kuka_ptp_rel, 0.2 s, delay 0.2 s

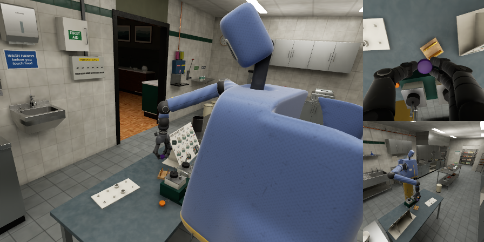R joints 95 44 -114 103 -69 -2 -117, 743 -284 198, 1 -1 -100, -7 -100 1, 27, tips 0 -24 176, 15 24 178, -15 26 178. Torso joints 907. Base. Camera -170 581 921, 62 -71 -34, -73 -68 8

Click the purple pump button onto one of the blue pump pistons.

PTP_REL {A1 1.54, A2 4.73, A3 0.07, A4 4.99, A5 -1.60, A6 -0.61, A7 0.10}
GRIP(12.0)
